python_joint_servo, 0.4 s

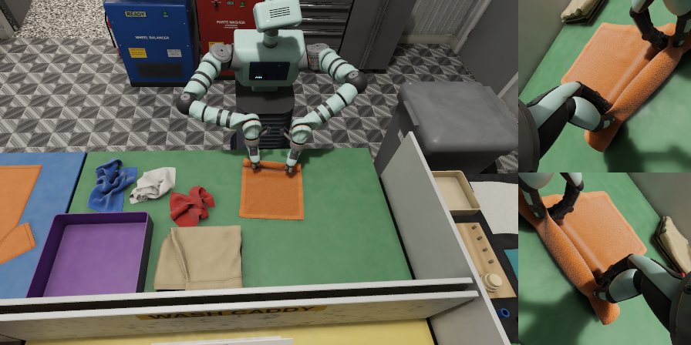R joints 86 48 -68 103 93 -96 101, 540 -81 840, -27 3 -96, 96 4 -27, 5, tips 13 30 105, 18 47 105, 4 48 105. L joints 114 47 -107 96 100 -56 77, 562 68 839, -26 3 -96, -93 26 26, 6, tips 13 -33 103, 18 -50 104, 3 -52 104. Torso joints 161. Base. Camera 1381 -171 1953, -58 8 -81, 6 100 5
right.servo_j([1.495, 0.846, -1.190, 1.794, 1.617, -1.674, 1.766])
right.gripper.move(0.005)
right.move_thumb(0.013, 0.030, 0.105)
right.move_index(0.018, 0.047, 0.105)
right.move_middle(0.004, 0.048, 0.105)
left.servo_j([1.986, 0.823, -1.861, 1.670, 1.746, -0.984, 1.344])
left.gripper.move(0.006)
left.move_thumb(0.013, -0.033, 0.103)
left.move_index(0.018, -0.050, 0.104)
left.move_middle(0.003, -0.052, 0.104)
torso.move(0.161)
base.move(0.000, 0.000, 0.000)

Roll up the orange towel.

right.servo_j([1.523, 0.785, -1.176, 1.557, 1.877, -1.711, 1.594])
right.gripper.move(0.001)
right.move_thumb(0.013, 0.032, 0.105)
right.move_index(0.018, 0.045, 0.104)
right.move_middle(0.004, 0.048, 0.104)
left.servo_j([1.928, 0.722, -1.796, 1.381, 2.169, -1.199, 1.063])
left.gripper.move(0.000)
left.move_thumb(0.013, -0.039, 0.101)
left.move_index(0.017, -0.045, 0.103)
left.move_middle(0.003, -0.051, 0.104)
